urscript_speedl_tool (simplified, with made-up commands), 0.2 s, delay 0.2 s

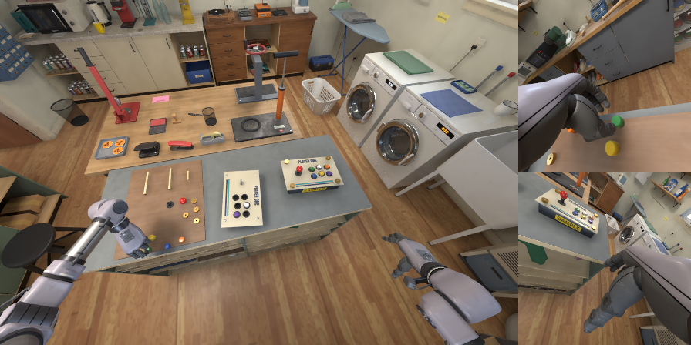R 459 661 81, 0 100 0, 20 0 98, 96, tips 15 -12 123, 26 105 124, 5 106 125, -16 106 122, -40 102 103. L -495 783 127, 0 100 0, -60 0 80, 30, tips 14 -25 124, 22 -69 125, 5 -69 126, -11 -40 66, -27 -38 59. Base. Head 11 57. Camera 855, 0 84 54, 100 0 0

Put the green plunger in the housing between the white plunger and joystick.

right: speedl(in_tool([0.000, 0.000, 0.000, 0.00, 0.00, 0.00]), a=5)
right: rq_move(0)
right: set_thumb([0.000, 0.000, 0.000])
right: set_index([0.000, 0.000, 0.000])
right: set_middle([0.000, 0.000, 0.000])
right: set_ring([0.000, 0.000, 0.000])
right: set_little([0.000, 0.000, 0.000])
left: speedl(in_tool([0.000, 0.000, 0.000, 0.00, 0.00, 0.00]), a=5)
left: rq_move(176)
left: set_thumb([0.000, 0.000, 0.000])
left: set_index([0.000, 0.000, 0.000])
left: set_middle([0.000, 0.000, 0.000])
left: set_ring([0.000, 0.000, 0.000])
left: set_little([0.000, 0.000, 0.000])
set_base([0.000, 0.000, 0.00])
set_head([0.00, 0.00])
